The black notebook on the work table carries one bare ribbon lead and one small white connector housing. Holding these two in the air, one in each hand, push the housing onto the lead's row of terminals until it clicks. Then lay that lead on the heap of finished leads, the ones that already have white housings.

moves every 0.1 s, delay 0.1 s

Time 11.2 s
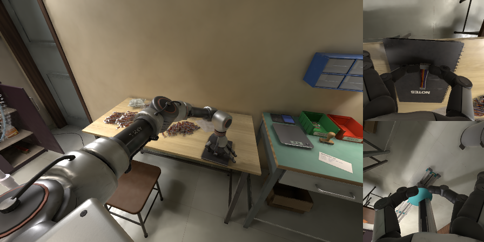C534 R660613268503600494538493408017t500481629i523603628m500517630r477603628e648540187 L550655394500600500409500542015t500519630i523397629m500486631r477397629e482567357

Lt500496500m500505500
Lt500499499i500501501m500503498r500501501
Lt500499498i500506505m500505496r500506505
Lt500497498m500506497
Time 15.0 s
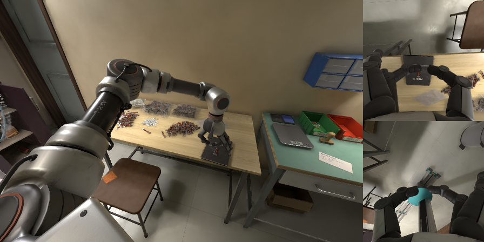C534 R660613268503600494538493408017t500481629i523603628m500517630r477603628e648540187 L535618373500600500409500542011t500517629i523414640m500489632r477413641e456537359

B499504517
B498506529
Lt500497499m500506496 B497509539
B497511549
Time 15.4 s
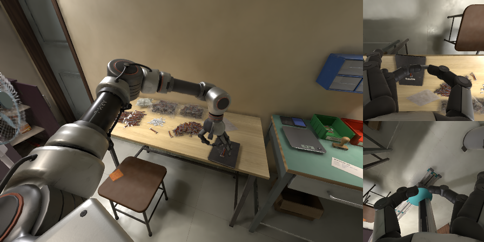C534 R660614268503600494538493408017t500481629i523603628m500517630r477603628e648540185 L535618373500600500409500542011t500517629i523414640m500489632r477413641e458537360

B497514558
B497515566
B497517571
B498518575
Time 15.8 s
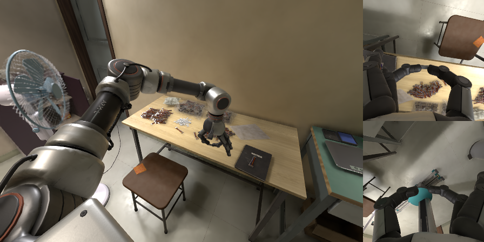C534 R660614268503600494538493408017t500481629i523603628m500517630r477603628e648540182 L535618373500600500409500542011t500517629i523414640m500489632r477413641e460537360

B499519577
B500518577
B501518575
B502517572
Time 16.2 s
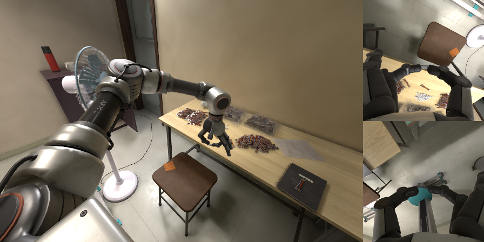C534 R660613267503600493538493408017t500481629i523603628m500517630r477603628e648540182 L535618373500600500409500542011t500517629i523414640m500489632r477413641e461537360

B503515567
B504513560
B504511551
B503509541
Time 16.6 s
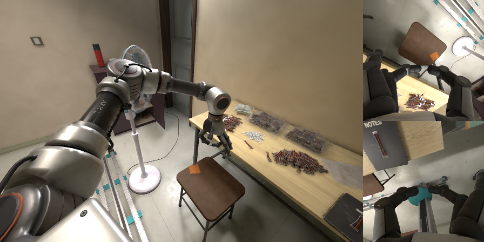C534 R660613267503600493538493408018t500481629i523603628m500517630r477603628e648540183 L535618373500600500409500542011t500517629i523414640m500489632r477413641e459537359

L501499499 B502507530
B501504519
hold
hold
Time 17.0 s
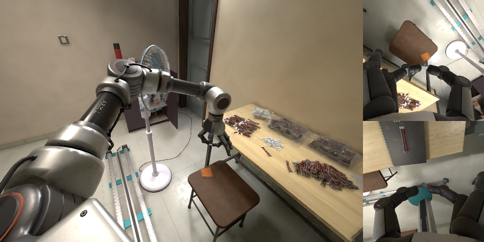C534 R660613267503600493538493408018t500481629i523603628m500517630r477603628e648540186 L535618373500600500409500542011t500517629i523414640m500489632r477413641e457537359

hold
hold
hold
hold
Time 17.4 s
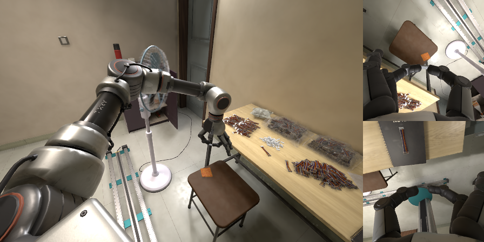C534 R660613268503600494538493408018t500481629i523603628m500517630r477603628e648540187 L535618373500600500409500542011t500517629i523414640m500489632r477413641e456537360

hold
hold
hold
hold
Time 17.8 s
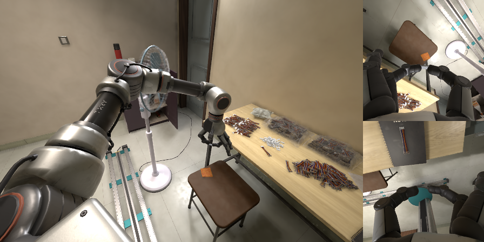C534 R660613268503600494538493408018t500481629i523603628m500517630r477603628e648540187 L535618373500600500409500542011t500517629i523414640m500489632r477413641e456537360

R502503503 L501499500498497498500
R506507506 L502498499496493496500
R510512510 L503498498494487494500
R514517515 L504497497491482492500
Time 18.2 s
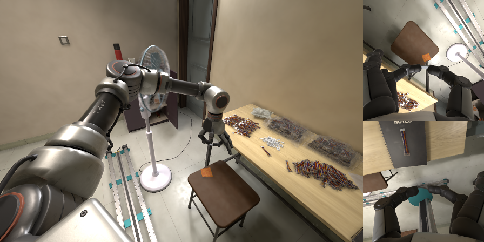C534 R662615269503600494538493408018t500481629i523603628m500517630r477603628e648541189 L536617372504600496406505535011t500517629i523414640m500489632r477413641e455538360

R517522519 L506496496488478490500
R520524521 L507496495485475489500
R521526522 L507495495483474489500
R521526521 L506495495482475490500
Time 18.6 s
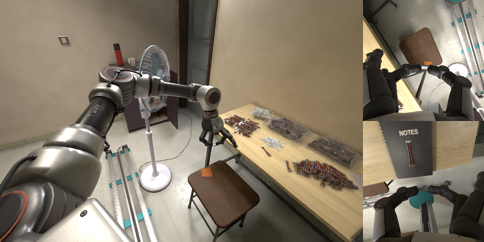C534 R670625278502600493538493408018t500481629i523603628m500517630r477603628e649544199 L539615370522596482403523498011t500517629i523414640m500489632r477413641e448543361

R520526520e497512530 L507495495480475491500
R519525519e496512531 L507496495479476492500
R516524516 L507496495477477493500
R512524512 L507496494476478494500e486513499
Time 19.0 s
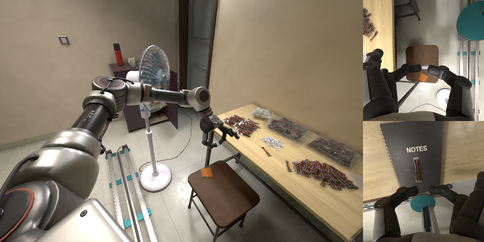C534 R678636286502600493538493408018t500481629i523603628m500517630r477603628e647550213 L542613367544584467415527455011t500517629i523414640m500489632r477413641e439550361

R509523508 L507496494475480495500e491504499
R506521504 L508495494474481496500e494498499
R504519502 L507496494473482497500e495497499
R503517502500500500500 L507497495472483498500e498502500
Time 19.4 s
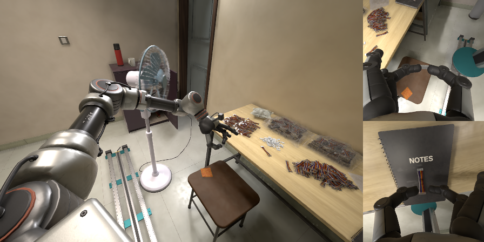C534 R682646289503600493538493408018t500481629i523603628m500517630r477603628e646557220 L546610365561565454435508425011t500517629i523414640m500489632r477413641e436552361

R502511502 L508496495471485498500e499502500
R501507501 L508497494470486498500e501503500
R501504500 L508496494469488499500e505505501
L508495494469490500500e509504502
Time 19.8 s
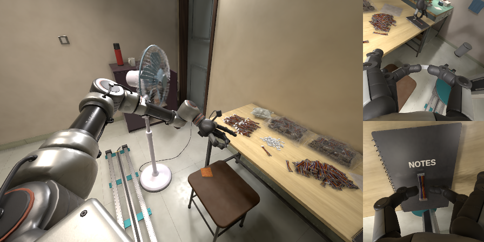C534 R683650290502600493538493408018t500481629i523603628m500517630r477603628e645560223 L550608362573541445453472416011t500517629i523414640m500489632r477413641e436552361

L508496493469492500500e513501502
L508497493469493500500e519497502
R500500499 L508497494471495500500e520494501
L507496496476497500500e520495501
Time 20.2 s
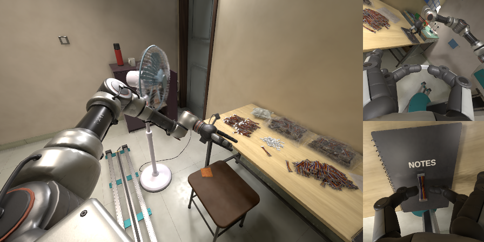C534 R683651290503600493538493408018t500481629i523603628m500517630r477603628e645560223 L553606359579514441461436433011t500517629i523414640m500489632r477413641e441553361

L504499497485498500500e514499501
L502500498493498500500e504499500
hold
hold
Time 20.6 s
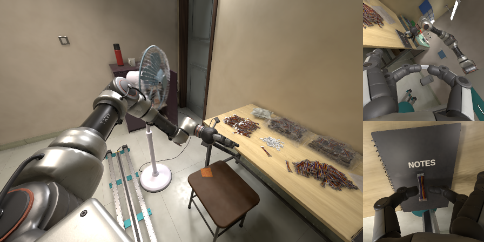C534 R683651290503600493538493408018t500481629i523603628m500517630r477603628e645560223 L555606358581502442463424446011t500517629i523414640m500489632r477413641e447552362

hold
hold
R501503501
R501506502
R501508502
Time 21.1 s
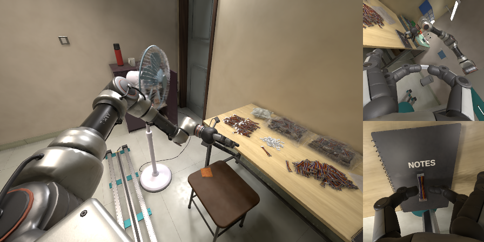C534 R683651290503600493538493408018t500481629i523603628m500517630r477603628e645561223 L555605358581502442463424446011t500517629i523414640m500489632r477413641e447552362

R502508501500499500500
R501508501
R500507500
R500505500
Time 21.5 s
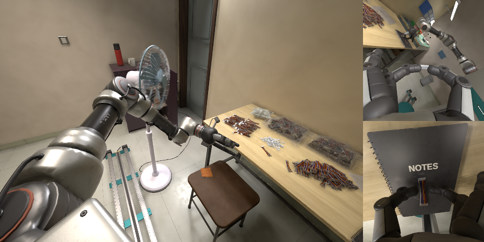C534 R683655291502600493539493408018t500481629i523603628m500517630r477603628e644563225 L555605358581502442463424446011t500517629i523414640m500489632r477413641e447552362

R500503500
hold
hold
hold
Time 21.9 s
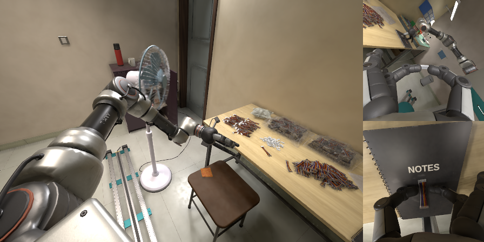C534 R683656290503600493539493408018t500481629i523603628m500517630r477603628e644564225 L555605358581502442463424446011t500517629i523414640m500489632r477413641e447552362

R501501500
hold
R500501500t500506500m500495500
hold
R500501500
